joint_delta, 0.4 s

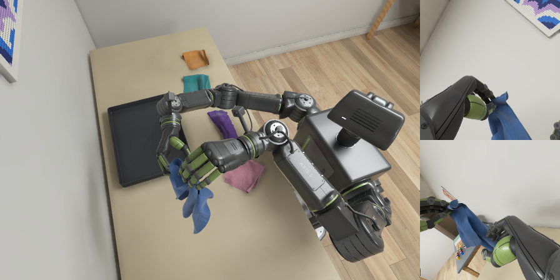R joints 94 28 -57 58 134 -63 35, 579 -41 1172, -42 89 -17, 91 42 -1, 26, tips 15 27 124, 21 67 125, 4 68 125, -12 68 121, -28 71 110. L joints 134 14 -91 82 39 -81 77, 586 37 1302, 84 14 -53, -52 -10 -85, 0, tips 17 -43 123, 22 -58 126, 4 -56 125, -13 -51 122, -28 -53 109. Torso joints 257. Base. Camera 618 275 1835, -18 -49 -85, -94 33 0

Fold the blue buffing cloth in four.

R502545461613481598571501t500499500i500500501m500501500r500500500l500500500 L499500500502499500501500t500487495i499513495m501505498r500500500l500500500 T501 B500500500
